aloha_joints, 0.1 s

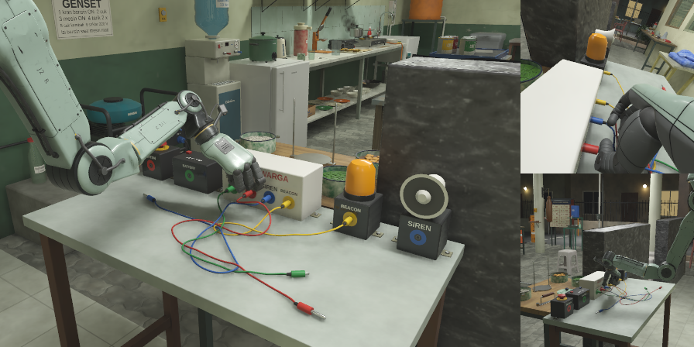R joints -8 15 90 -41 -97 108, 630 -67 73, 34 -6 -94, -18 -98 0, 13, tips 21 33 129, 23 79 131, 8 52 83, -14 49 74. Torso joints 702. Base. Camera -249 -730 524, 76 54 -35, 58 -82 0
[-0.147, 0.261, 1.563, -0.721, -1.693, 1.878, 0.11, 0.021, 0.033, 0.129, 0.023, 0.079, 0.131, 0.008, 0.052, 0.083, -0.014, 0.049, 0.074, 0.702, 0.000, 0.000, 0.000]

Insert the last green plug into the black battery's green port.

[-0.092, 0.227, 1.621, -0.738, -1.772, 1.930, 0.10, 0.022, 0.035, 0.129, 0.023, 0.078, 0.131, 0.008, 0.052, 0.089, -0.014, 0.048, 0.079, 0.702, 0.000, 0.000, 0.000]
